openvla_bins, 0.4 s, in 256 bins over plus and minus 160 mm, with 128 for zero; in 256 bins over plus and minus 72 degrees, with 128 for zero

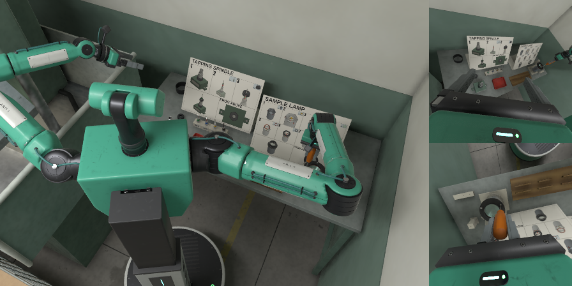R 408 47 1438, 1 60 80, -90 -35 27, 25. L -329 -335 1406, 76 9 64, 53 49 -69, 110. Base. Camera 2283, -1 -59 -81

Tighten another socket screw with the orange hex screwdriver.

127 129 131 129 156 166 0 128 128 128 128 128 128 255 128 128 128
